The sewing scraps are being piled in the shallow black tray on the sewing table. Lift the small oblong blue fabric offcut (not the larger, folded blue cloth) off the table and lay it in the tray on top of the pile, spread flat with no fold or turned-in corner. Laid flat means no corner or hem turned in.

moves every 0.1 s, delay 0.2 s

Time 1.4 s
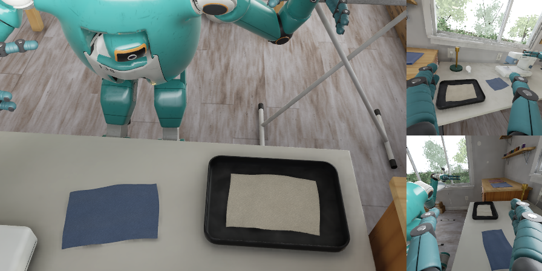C549 R418611385600507500499502400126t500425646i512574647m488574647e339664429 L553609430462507408408489537126t500575645i512426647m488426647e559673510

hold
Le503504490
Le507510474
Le509512464
Le509510461
L499500500e509507459
Le509505458
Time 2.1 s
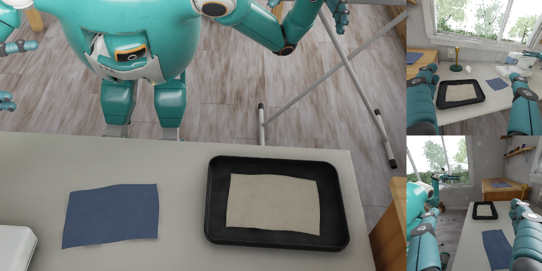C549 R418611385600507500499502400126t500425646i512574647m488574647e339664429 L553609430462507408408489537126t500575645i512426647m488426647e562678497

Le508502459
Le508499459
L500499500500501500500e508496459
L499500499t500498500i500502500m500502500e506493459
L496502490503503496500t500490500i500510500m500510500e507491469
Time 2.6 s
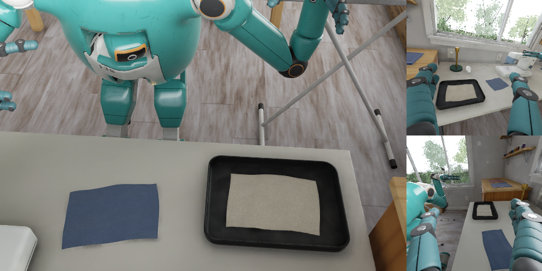C549 R418611385600507500499503400126t500425646i512574647m488574647e339664429 L553609430462507408408489537126t500575645i512426647m488426647e566679473

L491504477507505492500t500488500i500512500m500512500e509489482
L487506468509507489500t500489500i500511500m500511500
L484508465510508488500t500492500i500511500m500511500
L482509465510508487500t500494500i500511500m500511500
L481508465509508487500t500495500i500511500m500511500
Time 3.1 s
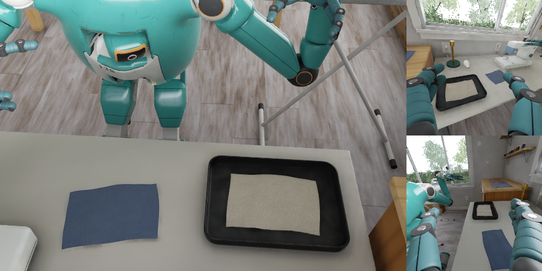C549 R418611385600507500499502400126t500425646i512574647m488574647e339664429 L548612418455524414411498546103t500561646i512441647m488441647e570673462

L480509465509508487500t500494500i500511500m500511500
L479510465509507487500t500493500i500511500m500511500
L476511466509507486500t500492500i500510500m500510500
L473513467509507486500t500492500i500505500m500505500
L471515468509506486500t500491500i500503500m500503500
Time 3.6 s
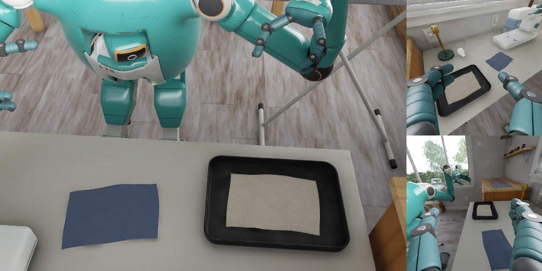C549 R418611385600507500499502400126t500425646i512574647m488574647e339664429 L536618399453550428420510559076t500551646i512458647m488458647e577661456

L469516469508505485500t500495500i500501500m500501500
L466517471507505485500t500494499i500509499m500509499
L463519473507506485500t500499500i500501500m500501500
L466519477506505487500t500494499i500504499m500504499
L470518481504504489500t500498500i500497500m500497500
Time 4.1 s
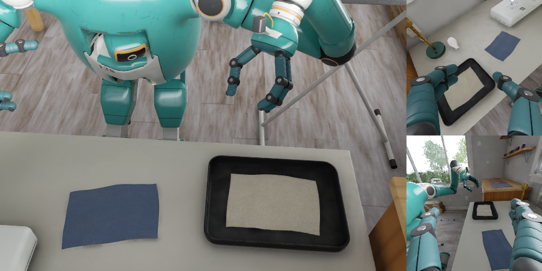C549 R418611385600507500499502400126t500425646i512574647m488574647e339664429 L518628384463573442432522570061t500542646i512464646m488464646e583638447

L472517484503505491500e497451486
L475515487503504492500e494457484
L478514489503503494500e491478477
L479514491503503495500e486501467
L479513491503504495500e483514462
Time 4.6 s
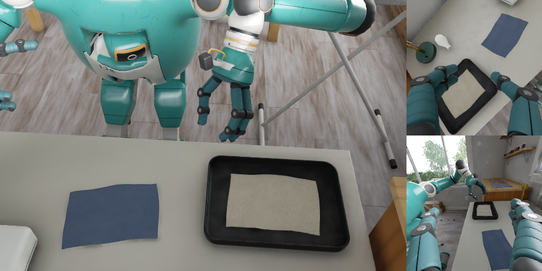C549 R418611385600507500499503400126t500425646i512574647m488574647e339664429 L504638376474583450442528577061t500540645i512462646m488462646e581615437

L474518489504505493500
L465525486505507491500
L459529485507509490500
L459530486508509490500
L460530487509510491500
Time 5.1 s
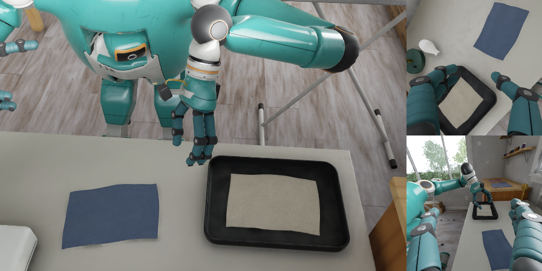C549 R418611385600507500499502400126t500425646i512574647m488574647e339663429 L487649370482590461455528585061t500540645i512462646m488462646e564626412

L459531488510510492500e457507468
L460531488511510493500e459502473
L462531488512510493500
L464531489512509494500
L466529491512509494500e457502484
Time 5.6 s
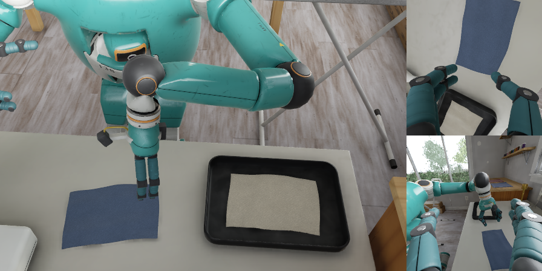C549 R418611385600507500499502400126t500425646i512574647m488574647e339664429 L465666364492598483477515596061t500540645i512462646m488462646e538631394

L472524493510508495500e465496488
L479518494507506496500e472498492
L487512497504503498500
L495505499
hold
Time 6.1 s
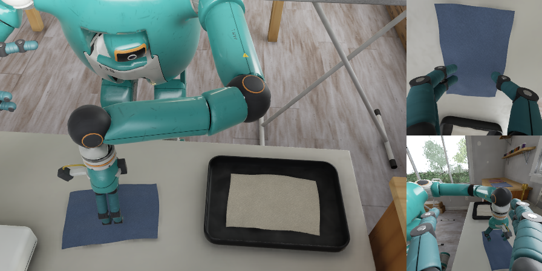C549 R418611385600507500499503400126t500425646i512574647m488574647e339664429 L452678361500600500490500599061t500540645i512462646m488462646e520631389

hold
hold
L500501499
L500502498
L500504498
L499505498
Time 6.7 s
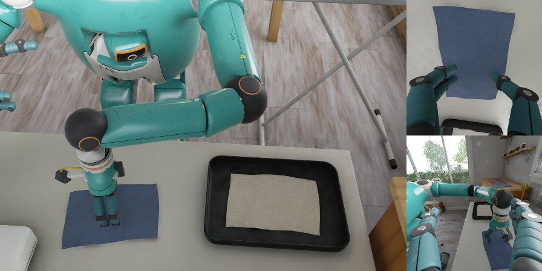C549 R418611385600507500499502400126t500425646i512574647m488574647e339664429 L452679360500600500489500599061t500540645i512462646m488462646e520632389

L499504499
L500504499
L500504498
L500504498
L500505499
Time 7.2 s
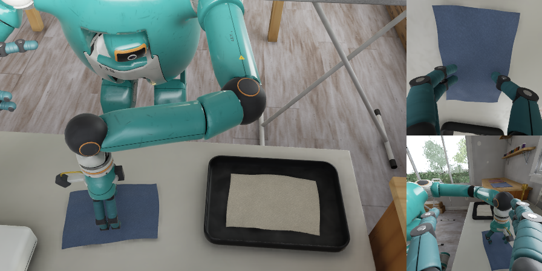C549 R418611385600507500499502400126t500425646i512574647m488574647e339664429 L451681359500600500489500599061t500540645i512462646m488462646e519633389

L500505500
L500505500
L500506500
L500506500
L500506500
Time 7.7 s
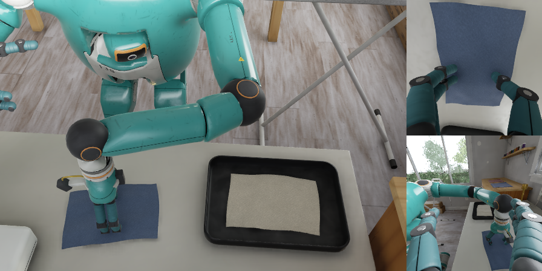C549 R418611385600507500499502400126t500425646i512574647m488574647e339664429 L451684359500600500489500599061t500540645i512462646m488462646e519634389

L500500500
Lm500499500
Li500499500
hold
hold
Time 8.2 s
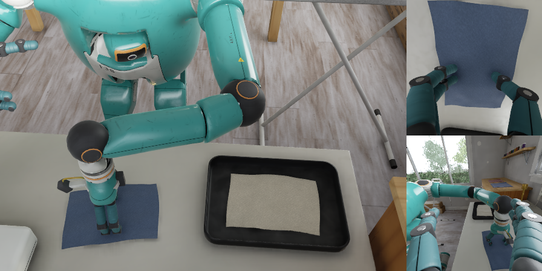C549 R418611385600507500499502400126t500425646i512574647m488574647e339664429 L451685359500600500489500599062t500540646i512461646m488461646e519634389

hold
L500502500
L501504500
L501504500500501500500
hold
Li500499501
Lm500499501
Lt500496500i500504501m500504501
Lt500495500i500505500m500505500
Li500505500m500505500
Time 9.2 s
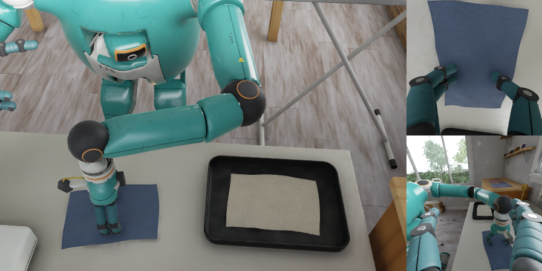C549 R418611385600507500499502400126t500425646i512574647m488574647e339664429 L451685359500600499490501600061t500540645i512462647m488462647e520634389

Lt500495500i500505500m500505500
Lt500495500i500505500m500505500
L500504501t500495500i500505500m500505500
Lt500495500i500505500m500505500
Lt500495500i500505500m500505500
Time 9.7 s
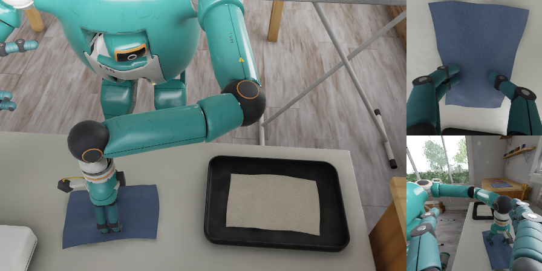C549 R418611385600507500499502400126t500425646i512574647m488574647e339664429 L451685359500600499490501600050t500535645i512467646m488468647e520634389

Lt500495500i500505500m500505500
Lt500495500i500505500m500505500
Lt500495500i500505500m500505500
Lt500495500i500505500m500505500
L501503500t500495500i500505500m500505500
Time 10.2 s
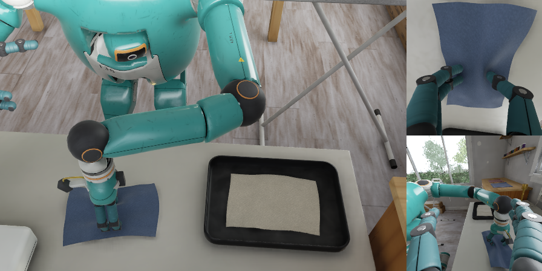C549 R418611385600507500499502400126t500425646i512574647m488574647e339664429 L451685359500600500490500600040t500530646i512473646m488473647e519634389

Lt500495500i500505500m500505500
L501504500t500495500i500505500m500505500
Lt500495500i500505500m500505500
Lt500495500i500505500m500505500
Lt500495500i500505500m500505500
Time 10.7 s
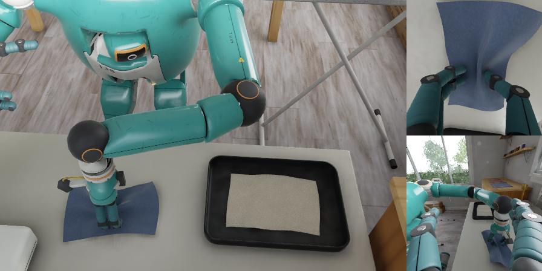C549 R418611385600507500499502400126t500425646i512574647m488574647e339664429 L451685359500600500490500600028t500524646i512479647m488479647e520634389

Lt500495500i500505500m500505500
Lt500495500i500505500m500505500
Lt500495500i500505500m500505500
Lt500495500i500505500m500505500
Lt500495500i500505500m500505500
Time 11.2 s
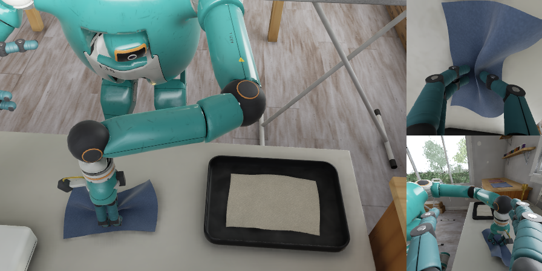C549 R418611385600507500499502400126t500425646i512574647m488574647e339664429 L451685359500600500490500600015t500517645i512486647m488485647e520634389

Lt500495500i500505500m500505500
L500504500t500499500i500506500m500506500
Li500506500m500506500
Lt500501500i500506500m500506500
Li500507499m500507499
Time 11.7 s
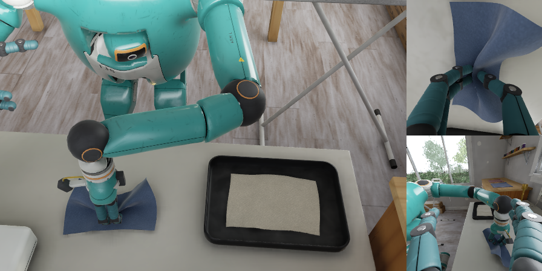C549 R418611385600507500499502400126t500425646i512574647m488574647e339664429 L451685359500600499490501600008t500515646i512491647m488491647e519634389

L501504501i500507499m500507499
Lt500498499i500502499m500502499
Lt500492498i500505498m500505498
Lt500487495i500508496m500508496
Lt500485494i500511495m500510495
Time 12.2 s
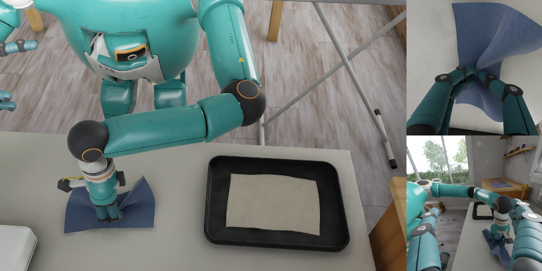C549 R418611385600507500499502400126t500425646i512574647m488574647e339664429 L451685359500600499490500600002t500515646i512495647m488496647e520634389

hold
L500503499
hold
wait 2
L500495500
L500484500
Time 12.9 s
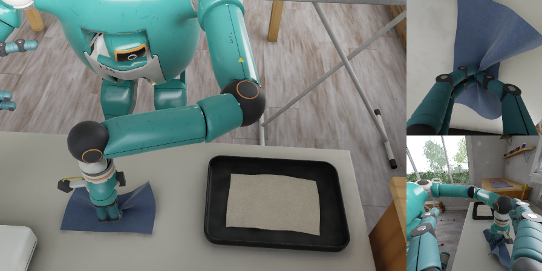C549 R418611385600507500499502400126t500425646i512574647m488574647e339664429 L451685359500600500490500600000t500511644i512498646m488498645e519634389

L500470499
L501460500e500473496
L507454500e507464498
L514454500501501500500e513460501
L525465501501502500500e521468505
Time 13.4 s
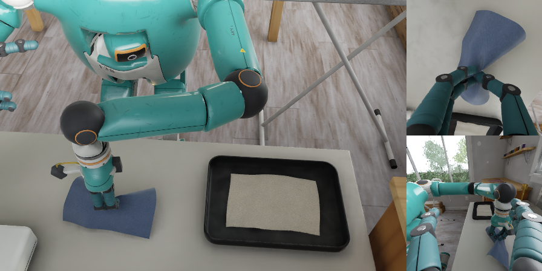C549 R418611385600507500499502400126t500425646i512574647m488574647e339664429 L453668359500600499490501600000t500511644i512498646m488498645e521623388

L532478502500502500500e527484508
L522490501
L507498500
L500500500
hold
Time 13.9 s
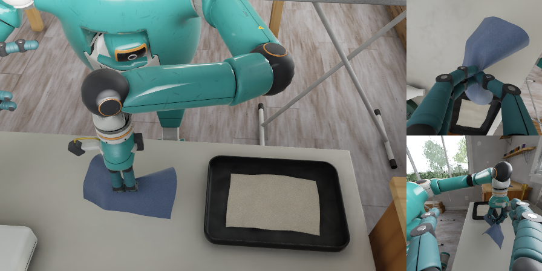C549 R418611385600507500499502400126t500425646i512574647m488574647e339664429 L463657359500600499493500600000t500511644i512498646m488498645e530614390

hold
hold
hold
hold
hold
